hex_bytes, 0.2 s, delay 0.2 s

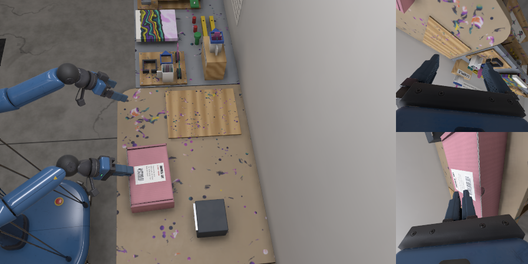R -170 1260 562, 85 50 16, -49 87 -8, 9. L -235 1185 873, 67 71 23, -53 24 81, 94. Base. Camera 1372, 6 86 51, 100 -7 0

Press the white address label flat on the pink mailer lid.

7FD7F882B7C880B7EFFFF800800800800800800007800800800
